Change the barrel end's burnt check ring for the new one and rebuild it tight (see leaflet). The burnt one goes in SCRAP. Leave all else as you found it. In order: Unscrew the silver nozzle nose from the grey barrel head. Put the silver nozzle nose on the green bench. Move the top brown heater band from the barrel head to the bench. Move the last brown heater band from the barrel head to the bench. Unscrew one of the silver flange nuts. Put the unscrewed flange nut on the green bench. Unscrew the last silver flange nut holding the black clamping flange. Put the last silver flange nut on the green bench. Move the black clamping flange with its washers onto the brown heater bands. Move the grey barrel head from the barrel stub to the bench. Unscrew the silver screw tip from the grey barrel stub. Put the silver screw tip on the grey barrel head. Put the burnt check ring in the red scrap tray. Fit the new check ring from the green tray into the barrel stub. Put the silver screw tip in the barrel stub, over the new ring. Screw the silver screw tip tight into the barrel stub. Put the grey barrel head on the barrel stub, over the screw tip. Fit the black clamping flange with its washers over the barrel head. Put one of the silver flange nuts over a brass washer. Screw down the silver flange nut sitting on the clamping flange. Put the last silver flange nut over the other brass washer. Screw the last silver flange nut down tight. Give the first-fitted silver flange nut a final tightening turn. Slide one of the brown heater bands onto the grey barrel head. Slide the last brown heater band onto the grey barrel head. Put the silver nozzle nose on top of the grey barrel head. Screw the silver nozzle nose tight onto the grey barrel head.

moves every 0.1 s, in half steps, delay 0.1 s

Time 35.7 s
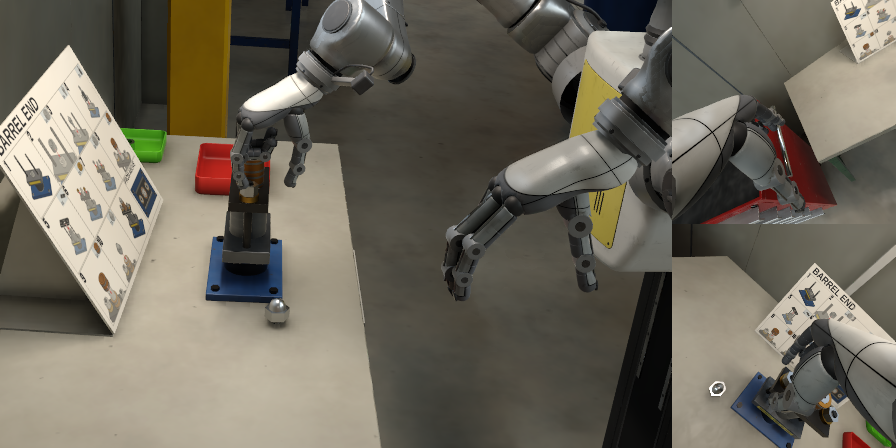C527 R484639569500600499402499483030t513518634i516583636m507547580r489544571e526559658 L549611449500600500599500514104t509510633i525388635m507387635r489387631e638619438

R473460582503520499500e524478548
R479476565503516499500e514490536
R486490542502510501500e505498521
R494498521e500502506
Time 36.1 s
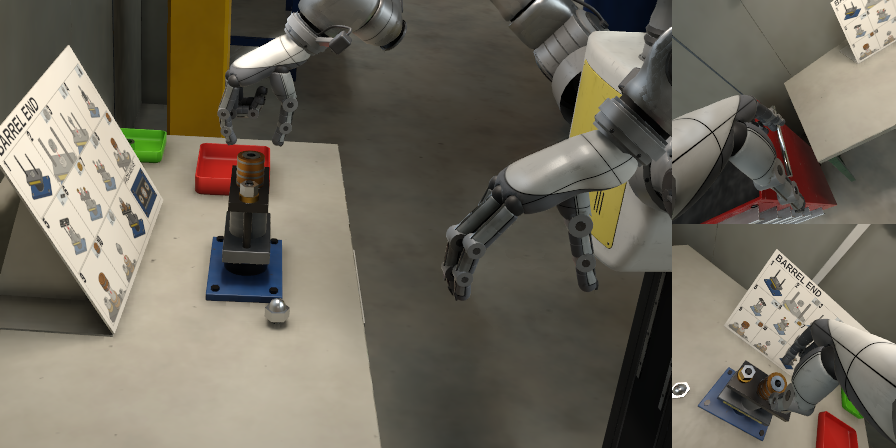C527 R479634582500600500400500494030t513518634i516583636m507547580r489544571e530556667 L549610449500600500599500514104t509510633i525388635m507387635r489387631e638619438

R499500508500502500500e498502499
hold
R501498503
hold
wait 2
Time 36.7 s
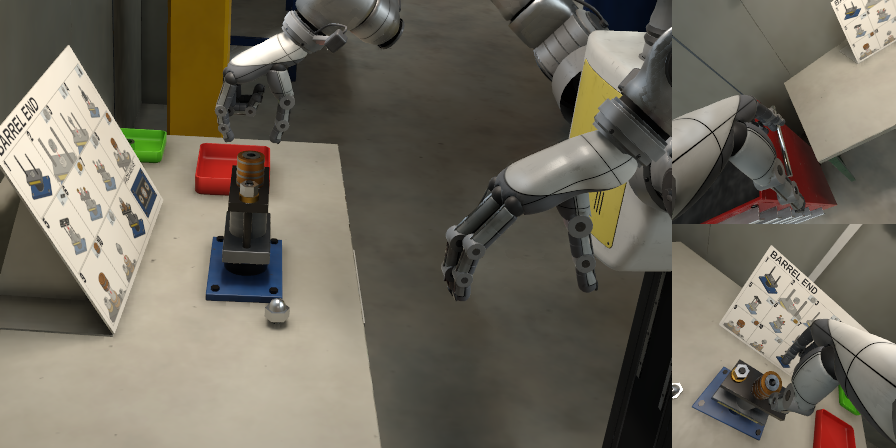C527 R479634583500600500400500495030t513518634i516583636m507547580r489544571e530556668 L549611449500600500599500514104t509510633i525388635m507387635r489387631e638619438

R500500504
hold
hold
hold
R504512501
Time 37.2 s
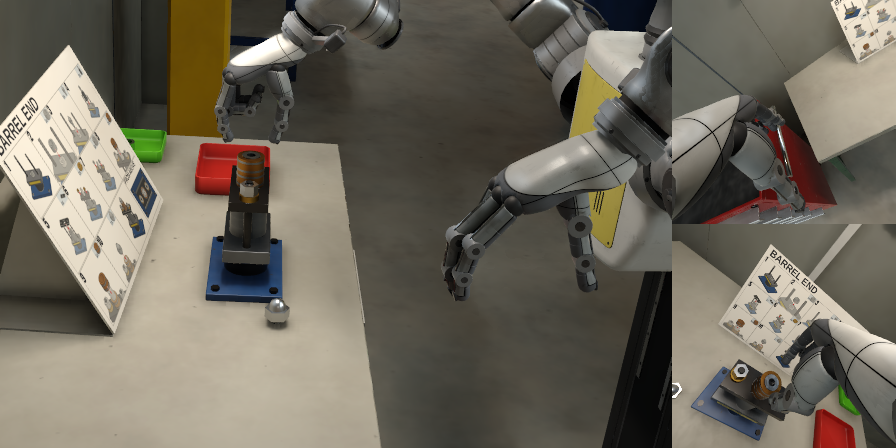C527 R479634583500600500400500495030t513518634i516583636m507547580r489544571e530557668 L549611449500600500599500514104t509510633i525388635m507387635r489387631e638619438

R502526501
R501536503
R501536503t501502500i500498500
R501524503t501505500i500495500
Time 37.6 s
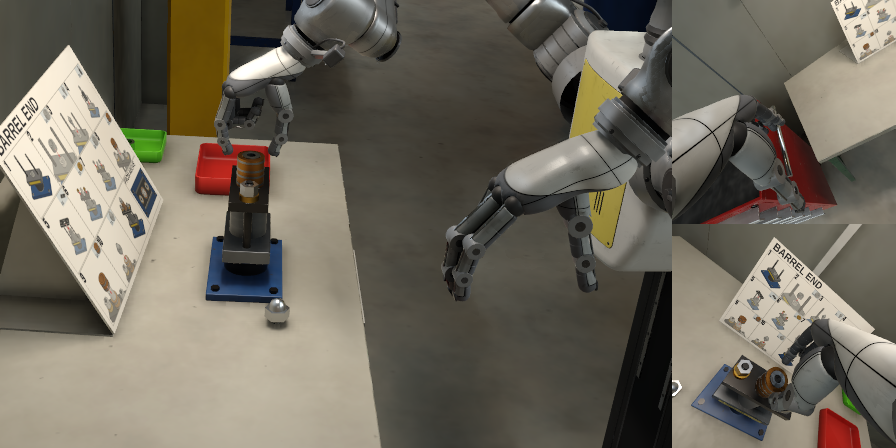C527 R479641583500600500400500495030t513519634i516583636m507547580r489544571e527560667 L549611449500600500599500514104t509510633i525388635m507387635r489387631e638619438

R503512503i500495500
Rt501504500i500495500
Rt501503500i500495500
Rt501503500i500495500
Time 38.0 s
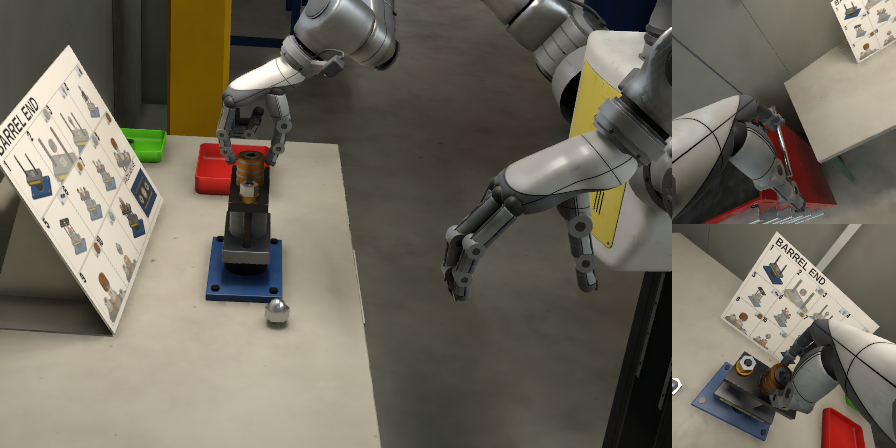C527 R479643583500600500400500495022t514524634i517577636m507547580r489544571e526561667 L549611449500600500599500514104t509510633i525388635m507387635r489387631e638619438

Rt501503500i500497500
Ri500495499
Rt500508499i501491498m500500497r500500497
Rt501512497i502487496
Rt501513497m500500496r500500497
Rt501514497i501487497m500500497r500500497
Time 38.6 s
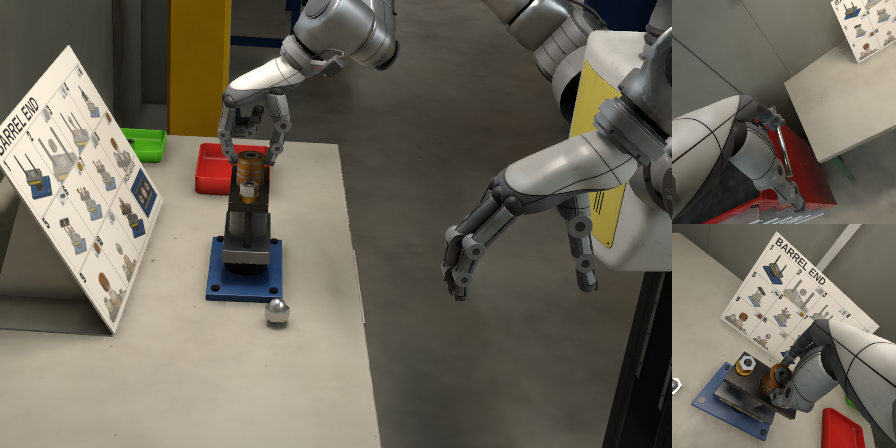C527 R479643583500600500400500495020t514525634i517574635m507547577r489544568e526561667 L549611449500600500599500514104t509510633i525388635m507387635r489387631e638619438

R502498501t501514497m500500497r500500497
Rt501513497m500500497r500500497
Rt501513497m500500497r500501497
R501492503t501513497m500500497r500501497
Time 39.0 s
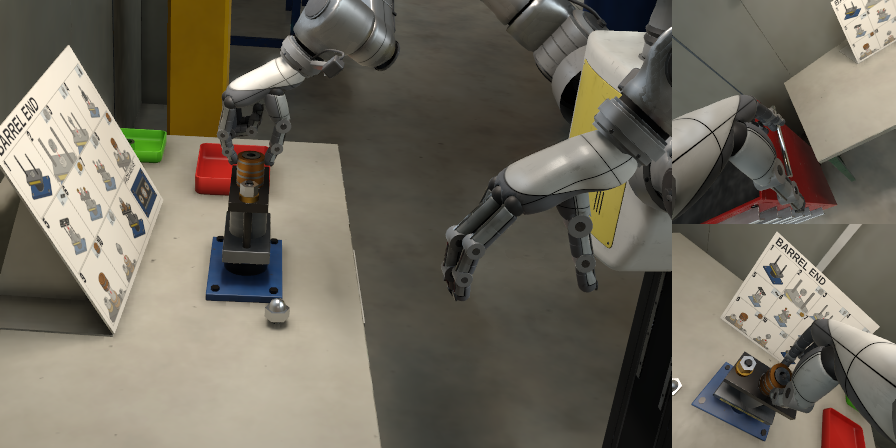C527 R479643583500600500400500495019t514525634i516575635m507547573r489544565e526561667 L549611449500600500599500514104t509510633i525388635m507387635r489387631e638619438

R501478503t501513498m500500497r500501497
R503466503t500513498m500500497r500501497e511482498
R504460501t500513497m500501497e516478498
R500458511500498500500t500513497r500501499
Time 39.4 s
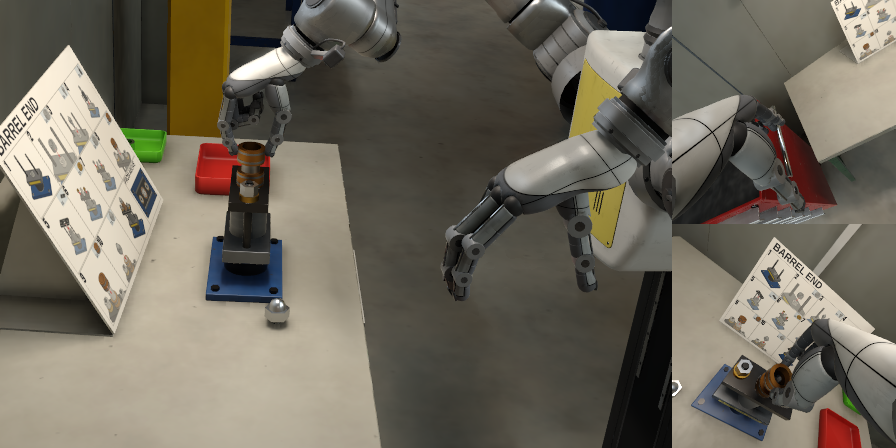C527 R479637583500600500400500494020t514525634i516575635m507547569r489545561e529558668 L549611449500600500599500514104t509510633i525388635m507387635r489387631e638619438

R493460529t500513497m500501499r500501499
R485476556500496500500t500513497
R479508582500494500500t500513497
R475536598500492500500t500513497e508532578
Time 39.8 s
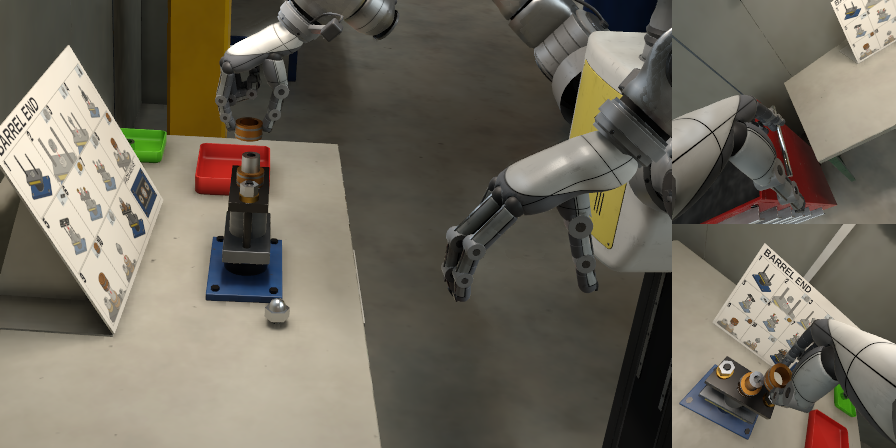C527 R476633593500600500400500491020t514525634i516575635m507548568r489546560e532558678 L549611449500600500599500514104t509510633i525388635m507387635r489387631e638619438

R475556598500492500500t500513497e507540576
R478566590500492500500t500513497e503548570
R481576583500494500500t500513497e501554565
R481582576500494500500t500513497e498556555
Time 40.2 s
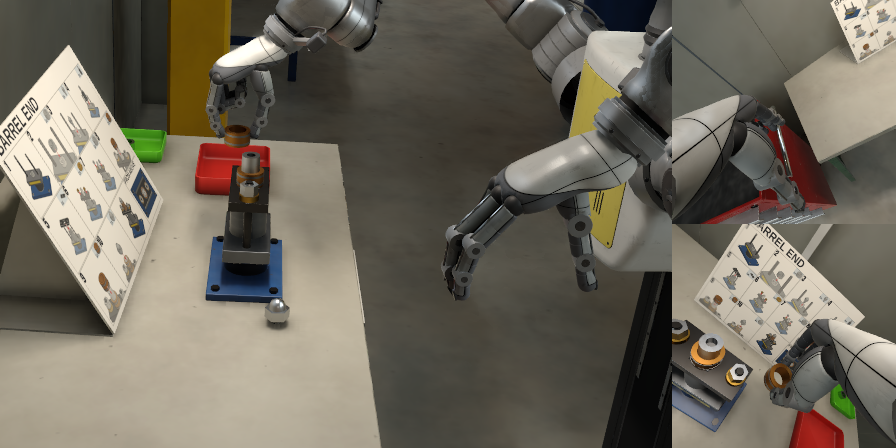C527 R471647612500600500401500486020t514525634i516575635m507548568r489546560e533568694 L549611449500600500599500514104t509510633i525388635m507387635r489387631e638619438

R482590568500492500500t499513497e496560548
R485596561499492502500t499513497i502486497e493564540
R489602550499492502500t499513497e488568530
R493598536498494499500t499513497e486564520
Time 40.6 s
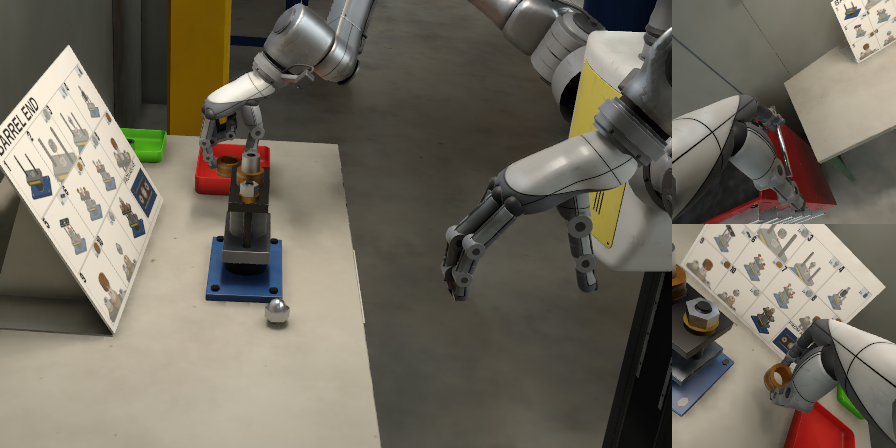C527 R467668625500600501402500480020t514525634i516574635m507548568r489546560e532581702 L549611449500600500599500514104t509510633i525388635m507387635r489387631e638619438

R496586522498494499500t499513497e483560511
R498564512t499513497e485546505
R500538506499498502500t499513497e489530500
R503522503t499513497i502487497e494518500
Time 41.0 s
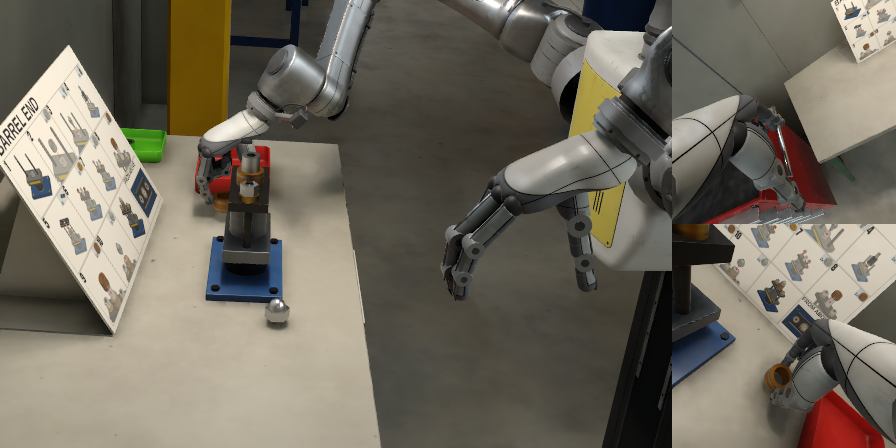C527 R466682628500600500403500477020t514525634i516574635m507548568r489546560e529590704 L549611449500600500599500514104t509510633i525388635m507387635r489387631e638619438

R504514501t499513497
R502510501t499507499i501493499
R499506502t500499500i499500500
Ri500501500
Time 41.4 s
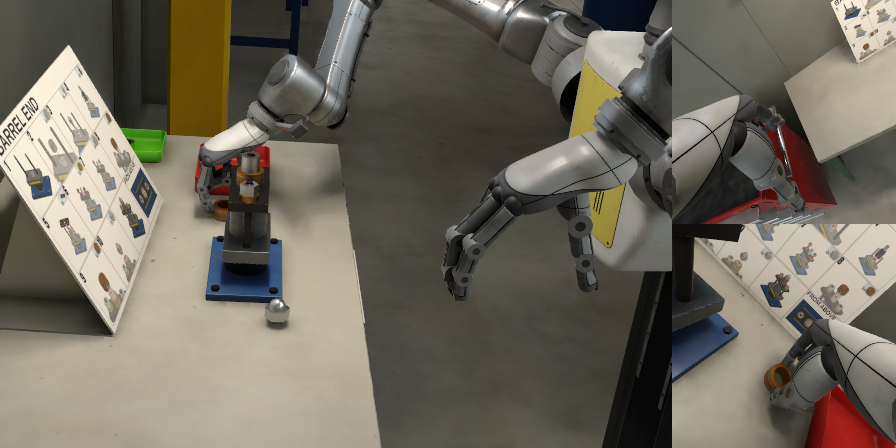C527 R466685628500600500403500477021t514524634i516575636m507548568r489546560e529592704 L549611449500600500599500514104t509510633i525388635m507387635r489387631e638619438

hold
Rt500499500i500501500
Ri500501500
Rt499495500i500505500m500500501r500500501
Rt499495500i500507500m500499506r500498505
Rr500497507
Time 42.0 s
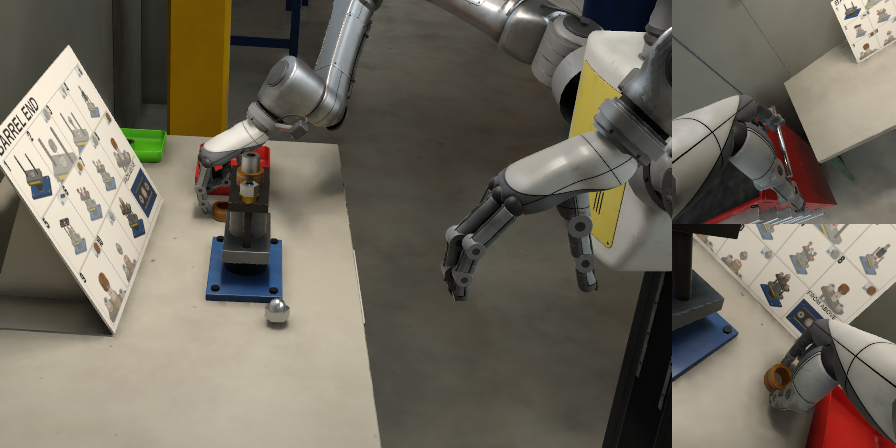C527 R466685628500600500403500477029t513519634i516580636m507548570r489546561e529592704 L549611449500600500599500514104t509510633i525388635m507387635r489387631e638619438

Rt500499500m499500506r500497507
Rm499500506r500499506
R502488501m500500506r500500504
R502470501
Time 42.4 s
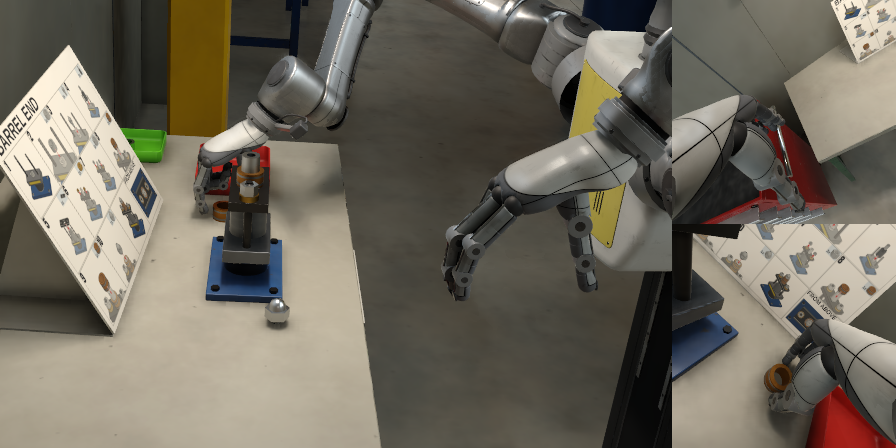C527 R466684628500600500403500477031t513518634i516584636m507547578r489543570e529592704 L549611449500600500599500514104t509510633i525388635m507387635r489387631e638619438

R503444497m500500502r500500502
R506418490500504500500r500500501
R511404472500506500500e511436478
R516400455500508500500e506430464
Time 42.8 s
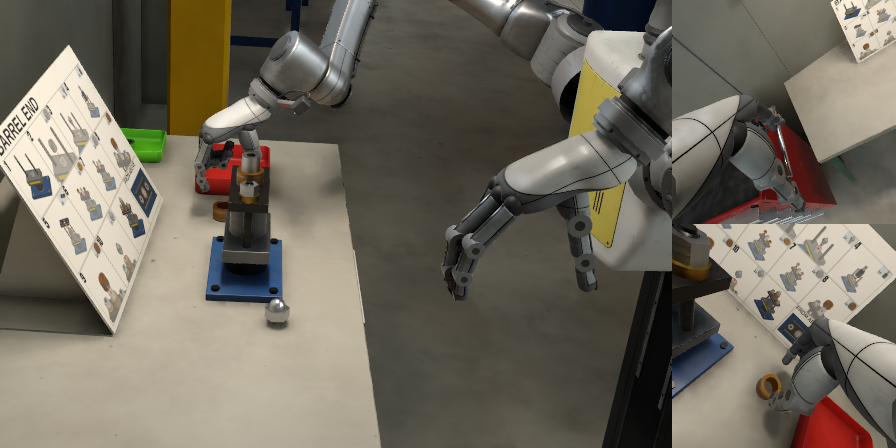C527 R467669625499600500402499479031t513518634i516584636m507547580r489543571e532582703 L549611449500600500599500514104t509510633i525388635m507387635r489387631e638619438

R519404441500508500500e499434452
R520408431501508498500
R523416423501508498500
R527420418500508500500
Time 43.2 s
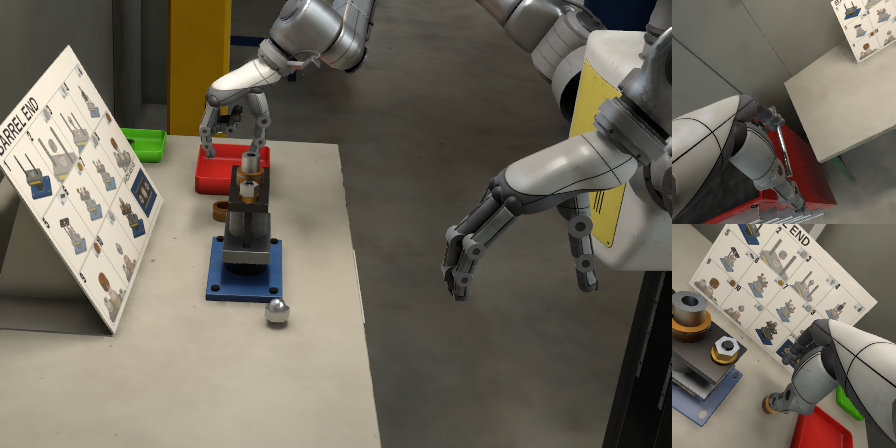C527 R471650611500600500401500485031t513518634i516584636m507547580r489543571e532569693 L549611449500600500599500514104t509510633i525388635m507387635r489387631e638619438

R526428416502508501500e494448422
R528434412502508501500e495448414
R527442414500508500500e496458417
R525456424500506500500e495468425
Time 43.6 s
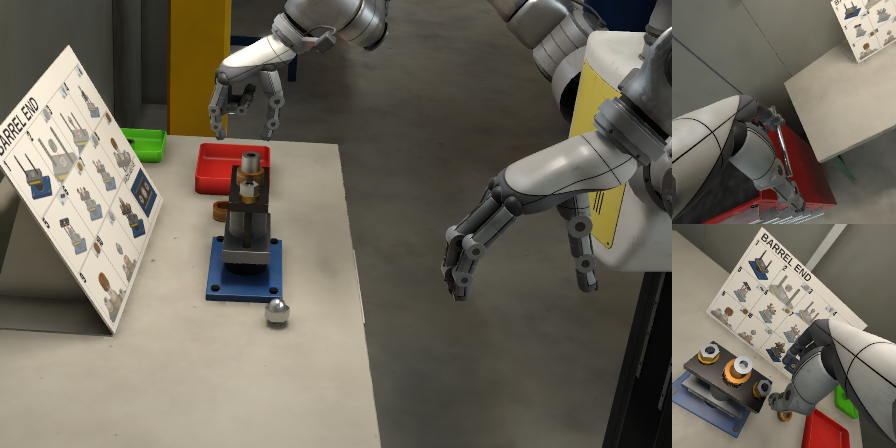C527 R476636592500600500400500491031t513518634i516584636m507547580r489543571e531559676 L549611449500600500599500514104t509510633i525388635m507387635r489387631e638619438

R518474443500504500500
R510494468500504500500
R505502487
R503502497
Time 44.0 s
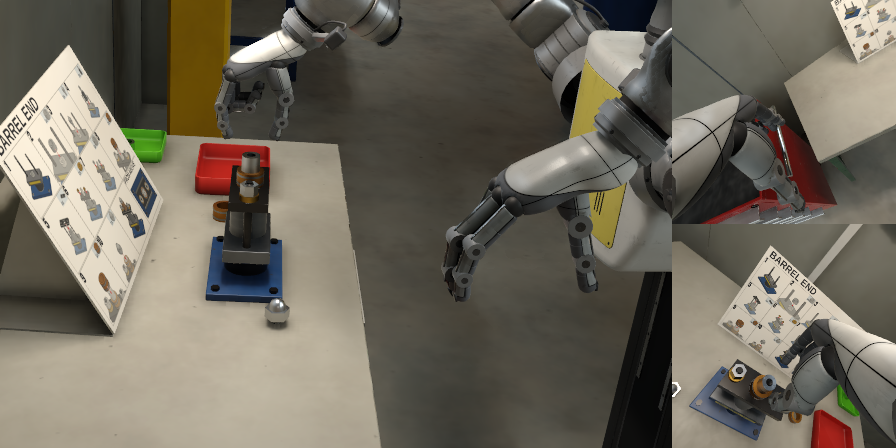C527 R479634583500600500400500494031t513518634i516584636m507547580r489543571e530556668 L549611449500600500599500514104t509510633i525388635m507387635r489387631e638619438

hold
hold
R503514503
R503530503
R501548503
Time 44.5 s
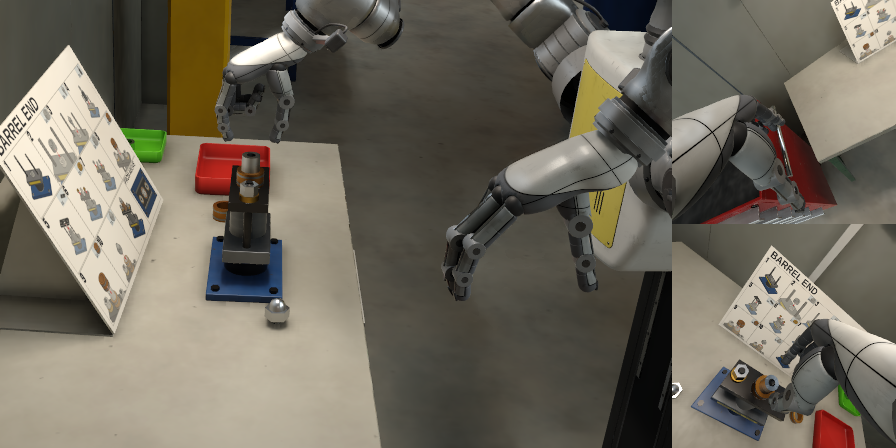C527 R479636583500600500400500494031t513518634i516584636m507547580r489543571e529558668 L550611449500600500599500514104t509510633i525388635m507387635r489387631e638619438

R501558503
R501550503e482524491
R503532503t500502500i500498500
R504516501t501505500i501494500
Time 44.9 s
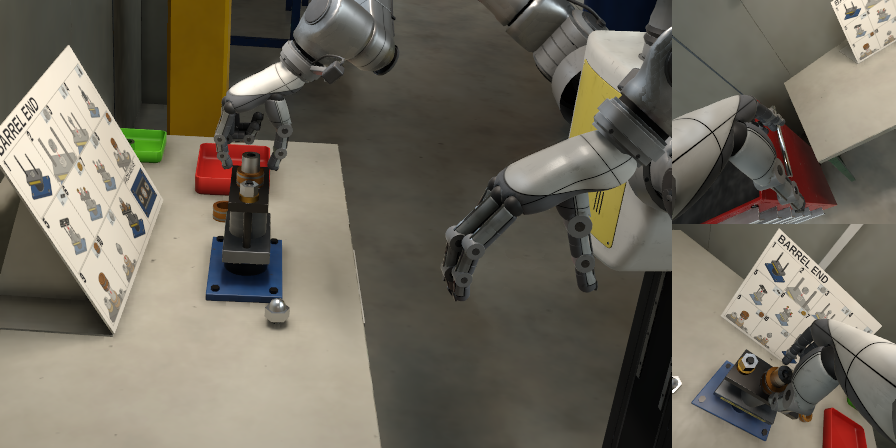C527 R479646583500600501400500494031t513518634i516584636m507547580r489543571e525563666 L549611449500600500599500514104t509510633i525388635m507387635r489387631e638619438

R504508501
R501504503t501504500i500494500
Rt501504500i500494500
Ri500494500
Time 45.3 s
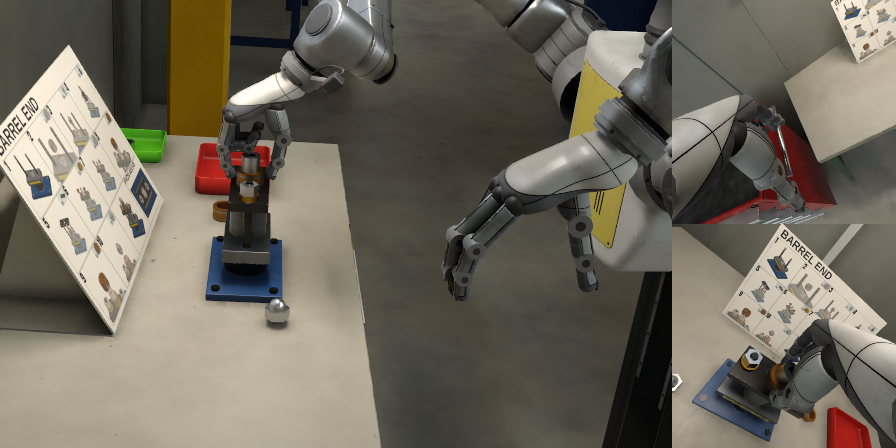C527 R479648583500600500400500494023t514523634i516577636m507547579r489543571e525564666 L549611449500600500599500514104t509510633i525388635m507387635r489387631e638619438

Rt500501500i500499500
Rt500504499i500494498
Rt501509498i501490497m500500497r500500497
Rt501513497i502486496
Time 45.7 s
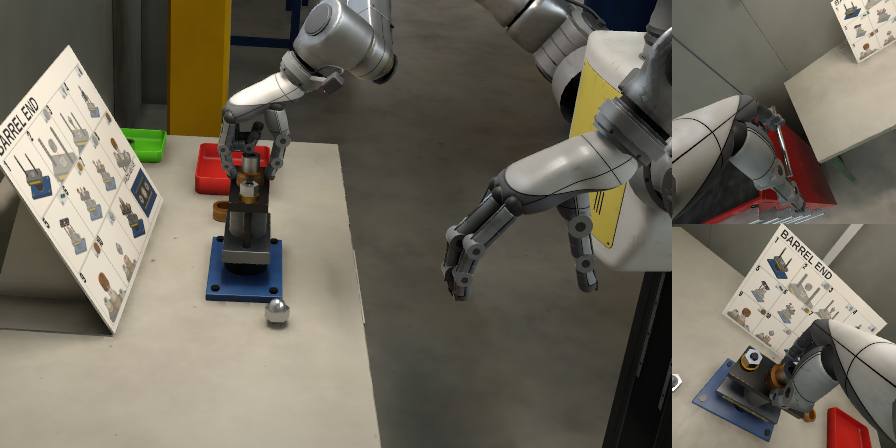C527 R479648583500600500400500494021t514524634i516575635m507547579r489543571e525564666 L549611449500600500599500514104t509510633i525388635m507387635r489387631e638619438

Rt501513497i502487497m500500497r500500497
Rt501513497m500500497r500500497
Rt501512498m500500497r500500497
R501494503t501512498m500500497r500500497
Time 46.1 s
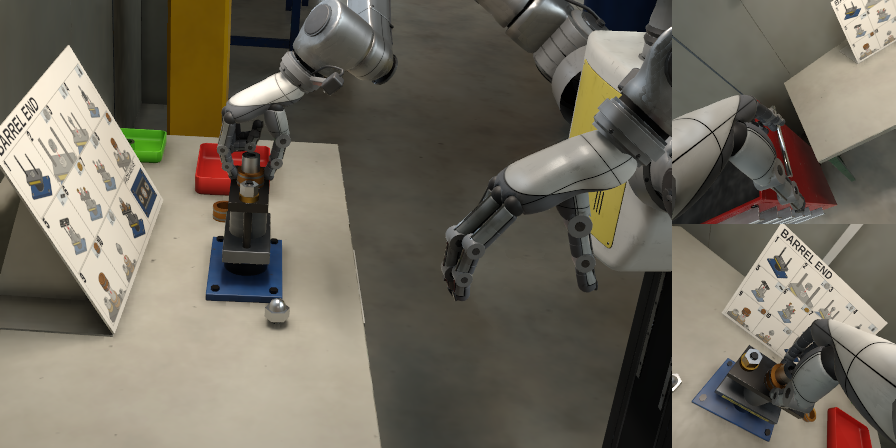C527 R479648583500600500400500494019t514525634i517574635m507547575r489543567e525564666 L549611449500600500599500514104t509510633i525388635m507387635r489387631e638619438

R501474503t501512498m500500497r500501497
R502452501t501512497m500500497r500501497
R504436501t501512497m500500497r500501497
R504434506500498500500t501512497m500500497r500501497e525468508
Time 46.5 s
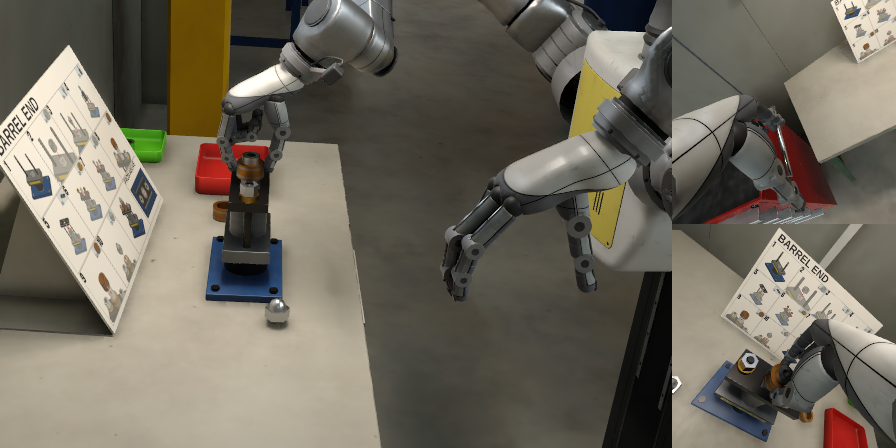C527 R479642583500600500400500494020t514525634i517574635m507547571r489544563e527560668 L549611449500600500599500514104t509510633i525388635m507387635r489387631e638619438

R508448524500492500500t501512498m500501497e526476527
R512466547500484500500t501512498r500501499e525490557
R520496576500476500500t501512498m500501499r500502499e524510589
R524524597500472500500t501512497e526530609
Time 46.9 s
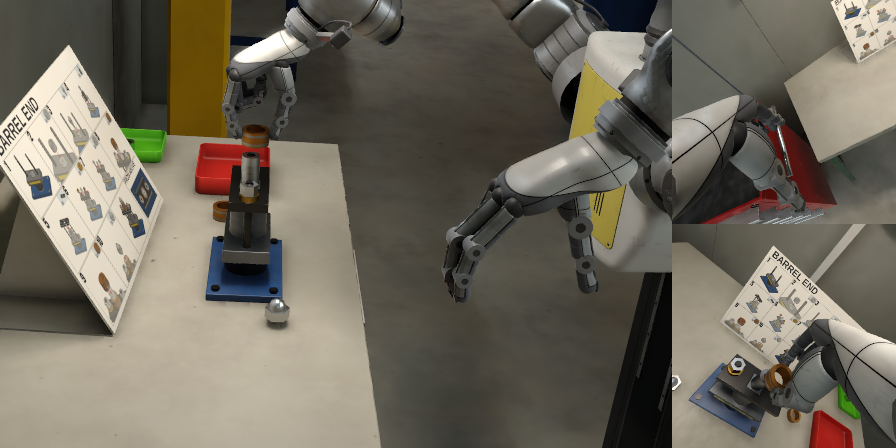C527 R481633589500600500401500486020t514525634i517574635m507548568r489545561e533557680 L549611449500600500599500514104t509510633i525388635m507387635r489387631e638619438

R525548600500470500500t501512497e527546612
R524566593501470498500t501512497e525556602
R520578581501470498500t501512498e520560587
R518588569498470499500e517564577
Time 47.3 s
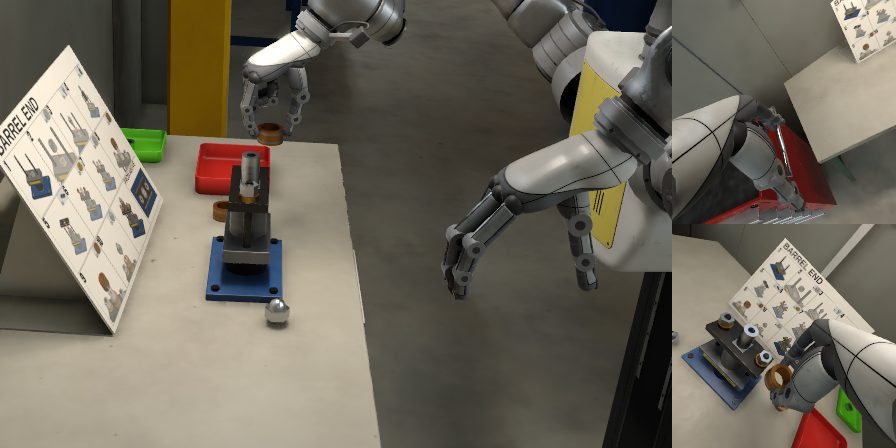C527 R486644609499600501407500465020t514525634i517574635m507548568r489547560e539568702 L549610449500600500599500514104t509510633i525388635m507387635r489387631e638619438

R515596560498470499500e511566560
R513602550498468499500
R510604536500470500500
R507604526500472500500
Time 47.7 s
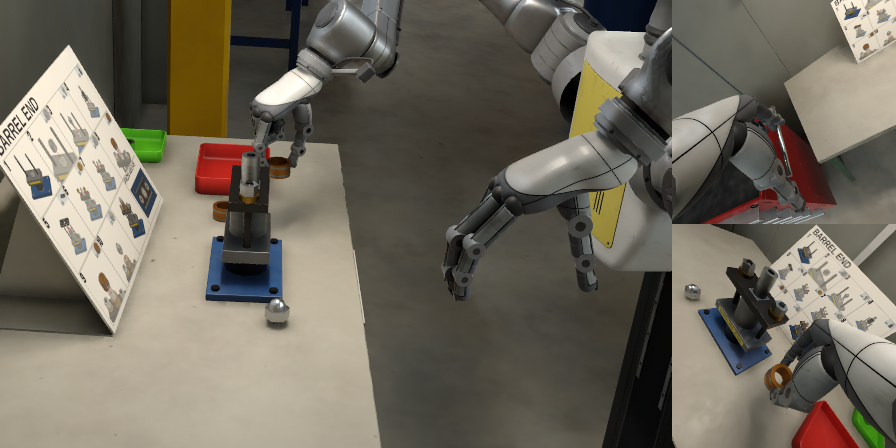C527 R488665621499600500417500444020t514525634i517574635m507548568r489547560e540583713 L549611449500600500599500514104t509510633i525388635m507387635r489387631e638619438

R505586515498476499500
R503564508498482499500
R503536503
R502516501500496500500
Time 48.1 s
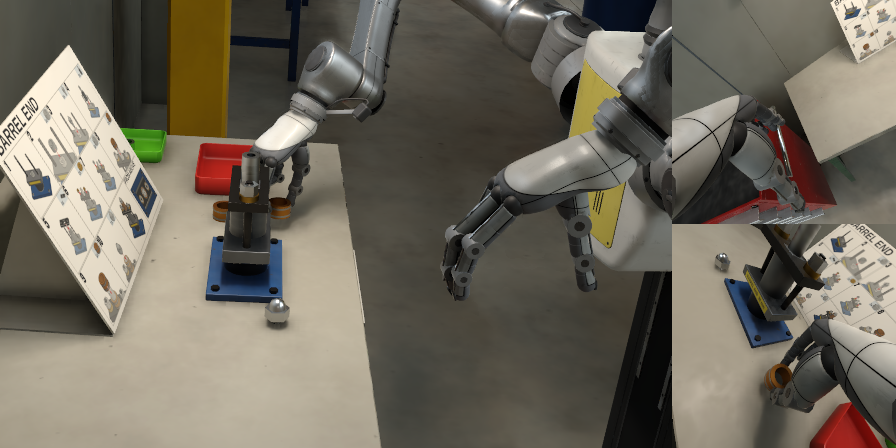C527 R489682623500600500427500432020t514525634i517574635m507548568r489547560e538592714 L549611449500600500599500514104t509510633i525388635m507387635r489387631e638619438

R502508501e494500493
R502512501t501509498i501491498
R501508503t500503500i500497500
R501504503t500499500i500501500
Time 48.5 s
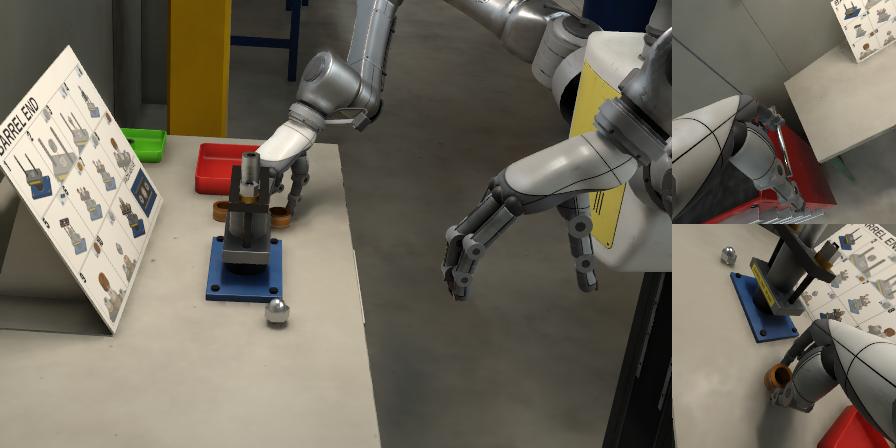C527 R489685623500600500428500431020t514525634i517575635m507548568r489547560e537593714 L549611449500600500599500514104t509510633i525388635m507387635r489387631e638619438

hold
Rt500499500i500501500
Rt500499500
Rt499497500i500503500
Rt499495500i500505500m500499504r500499503
Ri500505500m500499507r500497506
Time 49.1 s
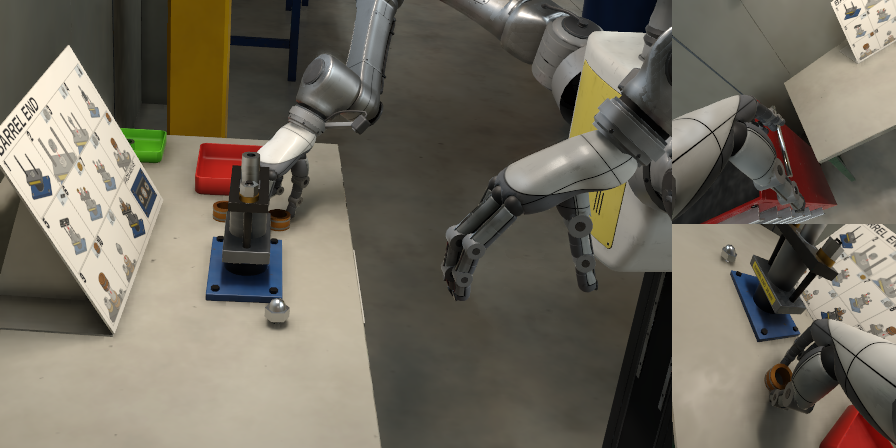C527 R489685623500600500428500431025t514522634i517578635m507548568r489547560e537593714 L549611449500600500599500514104t509510633i525388635m507387635r489387631e638619438

Rt500498500i500504500m500498508r500497507
Rm500500507r500498507
R501496503m500500505r500499505
R501478503r500500504
